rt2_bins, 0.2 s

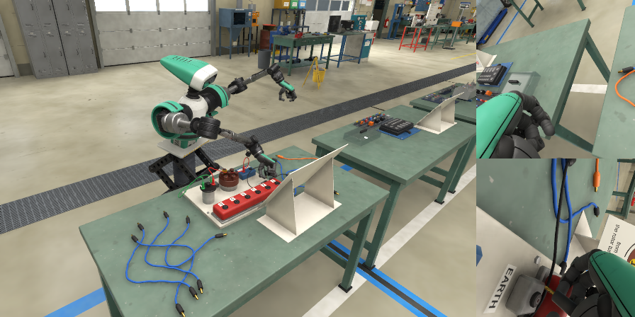R 571 -59 62, 35 -70 -62, 78 59 -22, 8, tips 17 30 106, 18 63 107, 6 44 74, -10 40 66, -21 39 59. L 448 457 324, 0 -1 -100, -92 -39 0, 16, tips 18 -25 106, 17 -68 108, 6 -44 74, -10 -40 66, -21 -39 60. Base. Camera 1053 -1311 917, -41 77 -48, 87 49 4

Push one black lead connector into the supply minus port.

0 127 127 131 137 122 120 231 128 128 128 128 128 128 128 128 128 128 128 128 128 128 128 128 128 128 128 128 128 213 128 128 128 128 128 128 128 128 128 128 128 128 128 128 128 128 128 128
